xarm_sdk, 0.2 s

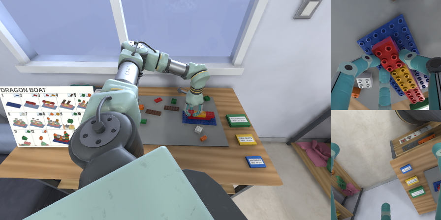R 425 -154 382, 0 0 -100, 0 100 0, 142, tips 0 -82 147, 71 41 147, -71 41 147. L 450 431 64, 0 -1 -100, 59 81 -1, 27, tips 0 31 148, 12 -11 148, -13 -11 148. Base. Head 59 46. Camera 67 71 611, 35 60 -72, 86 -51 0
right.set_servo_cartesian([425.4, -153.5, 382.4, -180.0, -0.1, -180.0])
right.set_gripper_position(850)
right.move_thumb(0.0, -81.8, 146.7)
right.move_index(70.7, 40.8, 146.7)
right.move_middle(-70.7, 40.8, 146.7)
left.set_servo_cartesian([450.2, 431.5, 64.2, -179.7, 0.1, 143.7])
left.set_gripper_position(160)
left.move_thumb(0.0, 30.7, 148.4)
left.move_index(12.5, -10.7, 148.4)
left.move_middle(-13.4, -10.6, 148.2)
base.move(0.0, 0.0, 0.0)
head.move(59.3, 46.0)

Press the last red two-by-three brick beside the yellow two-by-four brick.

right.set_servo_cartesian([425.4, -153.4, 382.4, -179.9, -0.1, -180.0])
right.move_index(70.7, 40.8, 146.8)
left.set_servo_cartesian([450.9, 431.3, 62.5, -179.7, 0.1, 143.7])
left.set_gripper_position(73)
left.move_thumb(0.0, 4.6, 137.4)
left.move_index(4.7, 6.7, 140.8)
left.move_middle(-4.4, 7.6, 140.2)
